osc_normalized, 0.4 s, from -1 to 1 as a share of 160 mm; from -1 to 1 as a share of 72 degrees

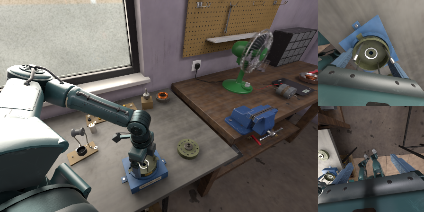R 351 -261 333, 1 0 -100, -37 -93 0, 110. L 322 264 70, 0 0 -100, 97 25 0, 99. Base. Camera 101 48 577, 66 44 -61, 55 -83 0

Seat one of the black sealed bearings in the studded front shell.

[0.000, 0.000, 0.000, 0.000, 0.000, 0.000, -1.00, 0.002, -0.001, 0.010, 0.003, -0.001, 0.000, -1.00, 0.000, 0.000, 0.000]
